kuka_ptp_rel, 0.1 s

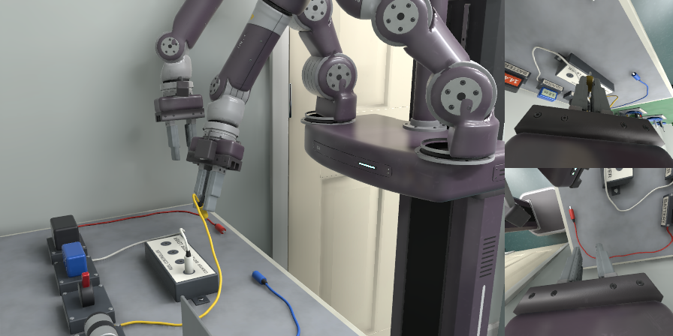R joints 11 21 10 112 18 40 65, 414 -216 158, 0 20 -98, 100 0 0, 28. L joints -45 39 9 100 -48 37 119, 435 -47 100, 37 26 -89, -56 83 1, 12. Torso joints 705. Base. Camera 750 791 418, -43 -86 -27, -89 45 -1

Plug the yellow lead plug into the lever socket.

L: PTP_REL {A1 -1.17, A2 0.27, A3 2.74, A4 -0.72, A5 -10.81, A6 1.53, A7 7.31}
L: GRIP(0.0)
